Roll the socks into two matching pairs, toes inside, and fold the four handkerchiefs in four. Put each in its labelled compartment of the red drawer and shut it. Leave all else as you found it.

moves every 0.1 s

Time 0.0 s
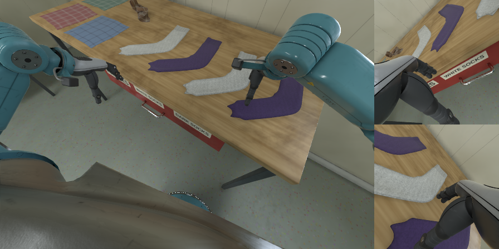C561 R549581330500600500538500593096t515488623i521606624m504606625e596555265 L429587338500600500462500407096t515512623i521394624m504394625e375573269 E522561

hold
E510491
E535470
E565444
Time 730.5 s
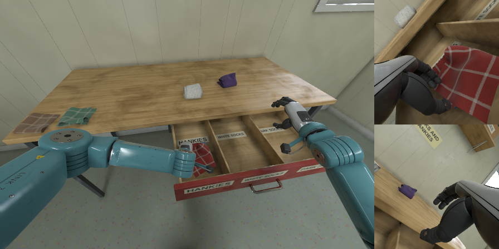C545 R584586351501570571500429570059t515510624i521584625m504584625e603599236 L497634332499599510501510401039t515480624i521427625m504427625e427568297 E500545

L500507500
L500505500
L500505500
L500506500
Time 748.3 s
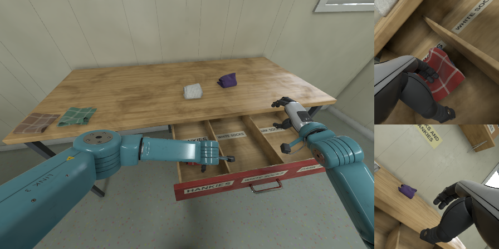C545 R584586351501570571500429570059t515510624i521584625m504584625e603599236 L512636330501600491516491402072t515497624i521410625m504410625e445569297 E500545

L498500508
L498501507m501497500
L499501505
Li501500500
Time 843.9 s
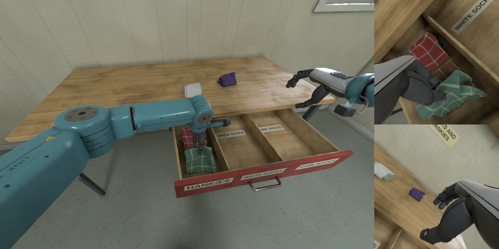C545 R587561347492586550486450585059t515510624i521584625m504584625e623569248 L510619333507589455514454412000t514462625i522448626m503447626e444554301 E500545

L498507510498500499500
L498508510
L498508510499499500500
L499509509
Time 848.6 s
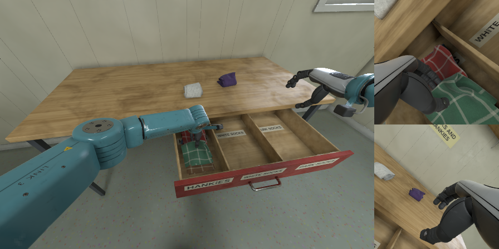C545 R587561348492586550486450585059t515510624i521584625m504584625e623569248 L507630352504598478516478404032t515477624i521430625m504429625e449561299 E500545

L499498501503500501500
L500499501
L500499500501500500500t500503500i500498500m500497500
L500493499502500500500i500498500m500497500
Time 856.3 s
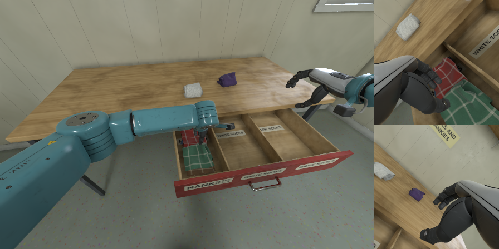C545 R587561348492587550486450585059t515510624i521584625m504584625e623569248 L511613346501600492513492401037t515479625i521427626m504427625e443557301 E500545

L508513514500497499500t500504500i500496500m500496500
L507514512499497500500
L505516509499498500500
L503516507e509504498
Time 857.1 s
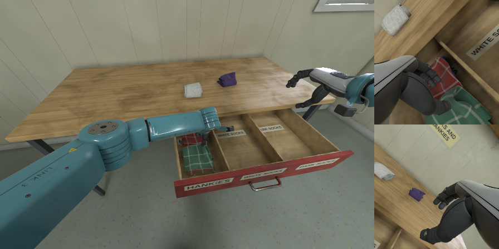C545 R587561347492586550486450585059t515510624i521584625m504584625e623569248 L514624352501600491516491402044t515482625i521424626m504424626e453561298 E500545

hold
hold
L499505500501500500500
L499509500
L499511500502500500500
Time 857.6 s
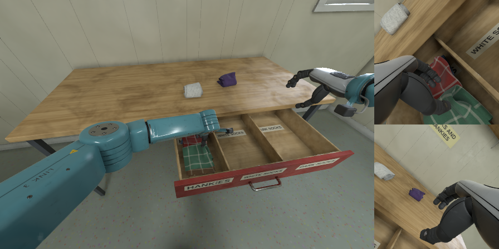C545 R587561347492586550486450585059t515510624i521584625m504584625e623569248 L514626352501600492516492402044t515482625i521424626m504424626e453563298 E500545

L499511500
L498511500502500500500
L498511501
L499510500
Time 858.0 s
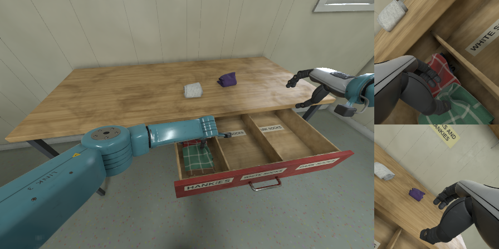C545 R587561347492586550486450585059t515510624i521584625m504584625e623569248 L513631352501600495516494401044t515482625i521424626m504424626e452565297 E500545

L500510500
L500509500
L500508500
L500505500
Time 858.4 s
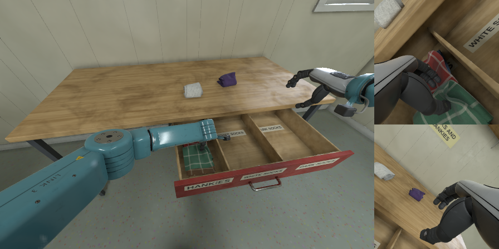C545 R587561347492586550486450585059t515510624i521584625m504584625e623569248 L513634352501600495516494401044t515482625i521424626m504424626e453567296 E500545

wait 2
Lt500498500i500502500m500502500
hold
Lt500496500i500503500m500503500
Lt501495499
Lt501488498i499507499m500504499
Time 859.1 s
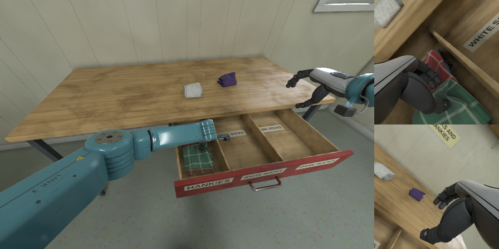C545 R587561347492586550486450585059t515510624i521584625m504584625e623569248 L513635352501600495516494401037t515479624i521426626m504427626e453567296 E500545

Lt500498500i500504500m500503500
L500500501t500491499i500507499m500504499
Lt500503501i500500501m500501500
L500500500i500499500
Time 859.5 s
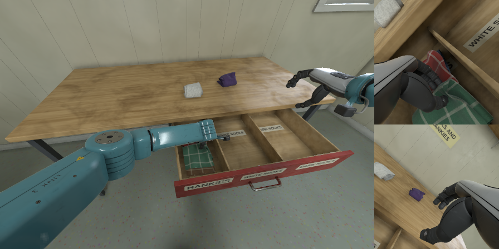C545 R587561347492586550486450585059t515510624i521584625m504584625e623569248 L513635352501600495516494401025t515471624i521433625m504431625e454567296 E500545

Lt500505501
Lt500499500i500502500
Lt500494499i500505499m500501500
Lt500497500i500504500m500504500
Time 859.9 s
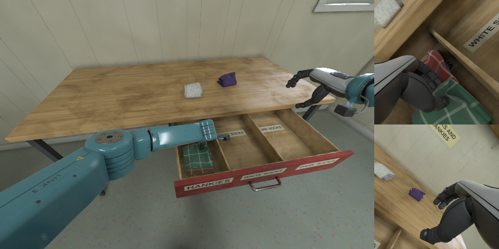C545 R587561347492586550486450585059t515510624i521584625m504584625e623569248 L513635352501600495516494401026t515473624i521433625m504430625e453567296 E500545

Lt500491498i500505499
Lt501481494i500511497m500506498
Lt502476491i499514495m500507497
Lt503477491i499515495m500508497
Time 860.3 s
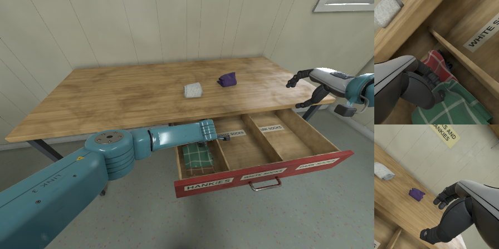C545 R587561347492586550486450585059t515510624i521584625m504584625e623569248 L513635352501600495516494401002t516457620i521443623m504437623e453567296 E500545

Lt502486494i499510496
Lt503480490i499516493m500507498
L500500501t503481491i500516494
Lt504478488i500519492m501507498
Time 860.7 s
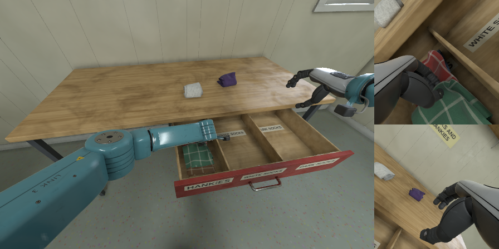C545 R587561347492586550486450585059t515510624i521584625m504584625e623569248 L513635352501600495516494401000t515456620i520441624m504442622e454567296 E500545

Lt504478489
Lt503479490i499518493
Lt504476487i499521491m500507497
Lt504475486i499522490m500508497
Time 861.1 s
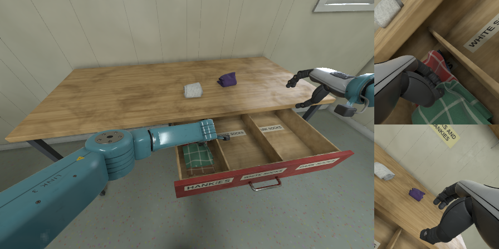C545 R587561347492586550486450585059t515510624i521584625m504584625e623569248 L513635352501600495516494401000t517455621i524443624m505443623e454567296 E500545

Lt503474486i495521490
Li492515493m500509497
Li494517492
Li495519491m500510496
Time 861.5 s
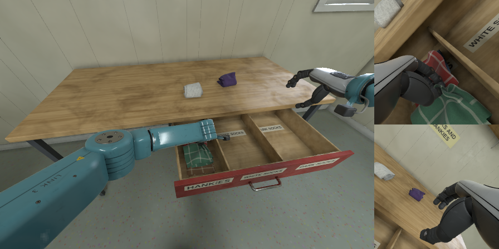C545 R587561347492586550486450585059t515510624i521584625m504584625e623569248 L513635352501600495516494401000t513452620i523446624m504443624e454567296 E500545

Lt506476487
Li499521490m501511495
hold
Lt508475486i499522489m502512495
hold
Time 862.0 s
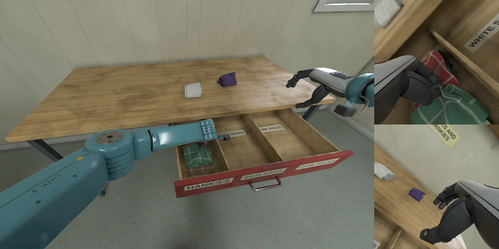C545 R587561347492586550486450585059t515510624i521584625m504584625e623569248 L513635353501600495516494401000t512452620i522446624m504442625e454567296 E500545

hold
Lm500513494
L500500501m500513494
L500500502499500500500t508474485
L500500503497500500500
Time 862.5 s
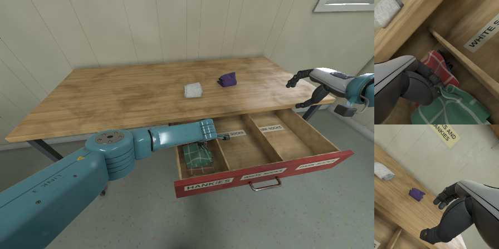C545 R587561347492586550486450585059t515510624i521584625m504584625e623569248 L513635353501600494516494401000t512452620i522446624m503442625e454567296 E500545

L500500503496500500500
L500500503496500499500
L500499503496500499500
L500500504t508475486i497521489
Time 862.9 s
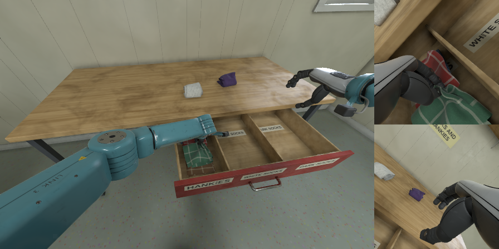C545 R587561347492586550486450585059t515510624i521584625m504584625e623569248 L513635354502599488516488402000t512452620i522446624m503442625e456567295 E500545

L499501504502500500500t506484492i498515493m502509496
L498501504505500501500t504502501i498503499m501502499
L498501504508500502500t503515504i498494501m501497500
L499500503509500502500m500498500
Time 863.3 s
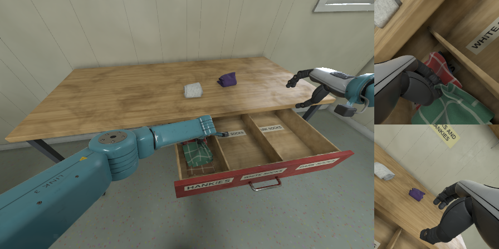C545 R587561347492586550486450585059t515510624i521584625m504584625e623569248 L513635356501600494516494401000t512456622i522444625m504442625e456567295 E500545

L500500503510500501500t504519503i499490500m500493500
L500500502511500502500t501507501i500496500m500498500e496507497
L500499502512500502500t500507500i500493500m500494500e497511496
L499498502512499502500t500501500i500498501m500497501e497512495
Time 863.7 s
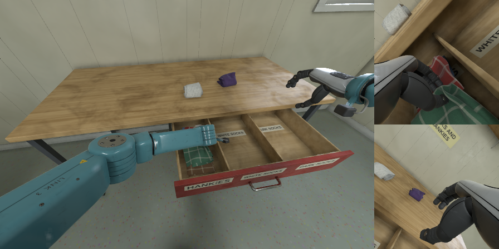C545 R587561347492586550486450585059t515510624i521584625m504584625e623569248 L512635358498599510516510402019t515471625i521436625m504437625e454570295 E500545

L499499502510499502500t500505500i500494500m500494500
L500499502509500502500m500496500e499509496
L500500500507501501500
L500500499505500501500
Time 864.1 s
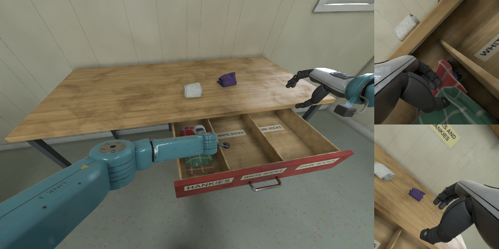C545 R587561347492587550486450585059t515510624i521584625m504584625e623569248 L512634359496597523516523404029t515475625i521431625m504431625e453574293 E500545

Le500505497
L501500500501500500500
hold
hold
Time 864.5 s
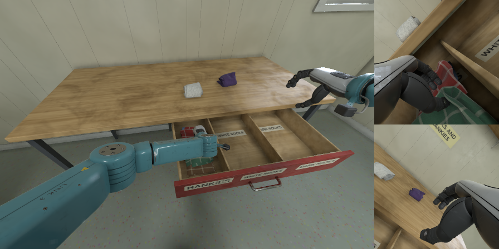C545 R587561347492586550486450585059t515510624i521584625m504584625e623569248 L512634359496597525516526405030t515476625i521431625m504431625e453575292 E500545

hold
L502500500
L503500501501500500500
L505500502
L505500502
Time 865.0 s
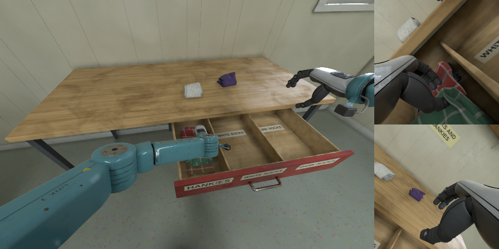C545 R587561347492586550486450585059t515510624i521584625m504584625e623569248 L513634359496596526516527405030t515476625i521431625m504431625e455575292 E500545

L505500501501500500500
L504500501
L504500501
L504500502
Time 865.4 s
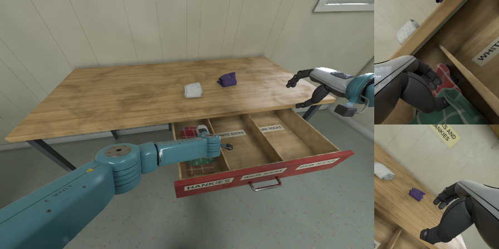C545 R587561347492586550486450585059t515510624i521584625m504584625e623569248 L515634360496596527516527405030t515476625i521431625m504431625e457575291 E500545

L505501501
L505501501
L504501502
L504501502
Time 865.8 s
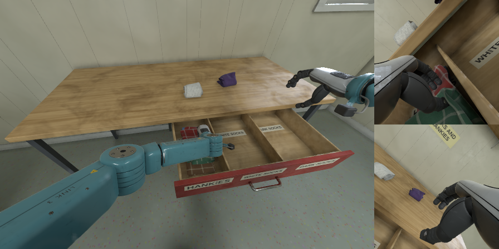C545 R587561347492586550486450585059t515510624i521584625m504584625e623569248 L517634360496596527516527405030t515476625i521431625m504431625e460575290 E500545

hold
L501500500
L500497500
L500494500499500500500
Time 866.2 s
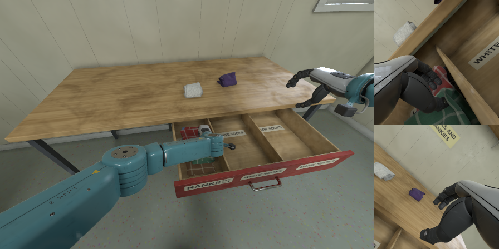C545 R587561347492586550486450585059t515510624i521584625m504584625e623569248 L518634360496596527516527405030t515476625i521431625m504431625e461574290 E500545

L500492500
L500491499498500500500
L499487496496500499500
L497483493494500499500
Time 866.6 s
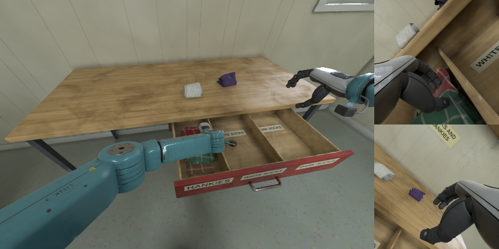C545 R587561347492586550486450585059t515510624i521584625m504584625e623569248 L518630359496597524516524404030t515476625i521431625m504431625e459573292 E500545

L495480489493500499500
L493479486492500499500e482490509
L491478483492500499500e480490509
L490478480491500499500e479491508
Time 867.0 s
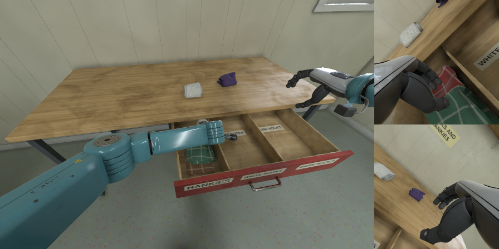C545 R587561347492586550486450585059t515510624i521584625m504584625e623569248 L515621353498599513516513402030t515476625i521430625m504431625e451569296 E500545

L488480479491500499500e478487509
L487481479491501499500e477485508
L486482479492503499500e477489506
L486484480493505499500e477494503
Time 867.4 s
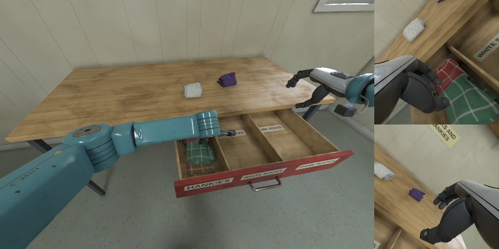C545 R587561347492586550486450585059t515510624i521584625m504584625e623569248 L510613344500600502514502401030t515476625i521430625m504431625e442564299 E500545

L487488482494505499500e479496502
L489490486495504500500
L493494492497503500500
L497498497
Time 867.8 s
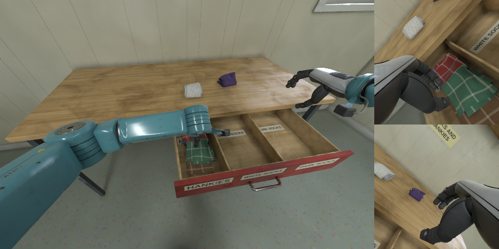C545 R587561347492586550486450585059t515510624i521584625m504584625e623569248 L505608338501600495508495400030t515476625i521430625m504431625e434563300 E500545

hold
hold
L502505501499499500500t500502500i500498500m500497500
L504509503498498500500
